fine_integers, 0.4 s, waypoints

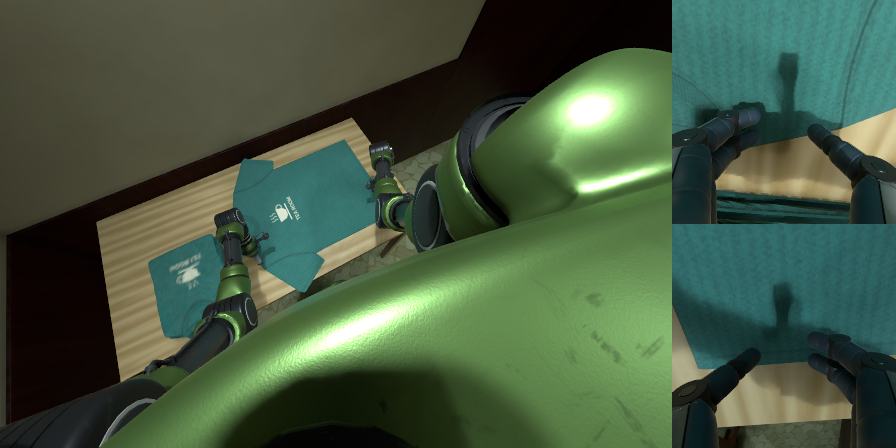R 418 -476 37, 1 0 -100, 100 -6 1, 44, tips 0 -31 145, 12 30 147, -12 30 147. L 453 130 39, 2 0 -100, -100 5 -2, 45, tips 0 31 145, 12 -30 147, -12 -30 147. Base. Camera 82 -31 975, 31 -19 -93, -52 -85 0
41792,-47614,3667,22782,21554,150,4409,0,-3099,14519,1152,3020,14670,-1151,3019,14671,45252,13004,3907,-21505,22700,-267,4453,0,3128,14535,1152,-3036,14654,-1151,-3036,14654,0,0,0

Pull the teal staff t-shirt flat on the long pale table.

41550,-47546,2040,22795,21590,-19,4468,0,-3127,14524,1152,3057,14677,-1152,3057,14677,44809,13106,1829,-21606,22795,3,4491,0,3144,14591,1152,-3075,14686,-1151,-3075,14687,0,0,0
